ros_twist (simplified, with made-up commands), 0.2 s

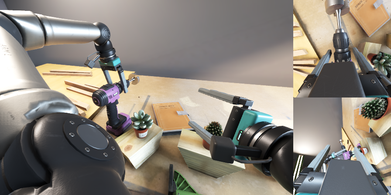R 306 233 286, 26 93 -25, -34 -15 -93, 80. L 215 583 215, 18 0 -98, 46 -88 8, 72. Camera 57 77 478, 44 73 -52, 86 -52 0

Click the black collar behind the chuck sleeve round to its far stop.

right_twist: {linear: {x: 0.000, y: 0.000, z: 0.000}, angular: {x: 0.00, y: 0.00, z: 0.00}}
right_gripper: {position: 0.080}
left_twist: {linear: {x: 0.004, y: 0.004, z: -0.005}, angular: {x: 0.00, y: 0.00, z: 0.00}}
left_gripper: {position: 0.032}
